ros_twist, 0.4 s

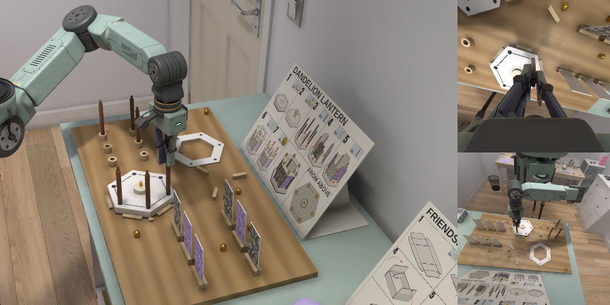R 556 -249 159, 0 0 -100, 0 -100 0, 9. Base. Camera -122 -1272 1054, 53 62 -58, 78 -62 5

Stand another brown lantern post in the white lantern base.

twist: {linear: {x: 0.000, y: 0.001, z: -0.030}, angular: {x: 0.00, y: 0.00, z: 0.00}}
gripper: {position: 0.006}
cmd_vel: {linear: {x: 0.000, y: 0.000}, angular: {z: 0.000}}
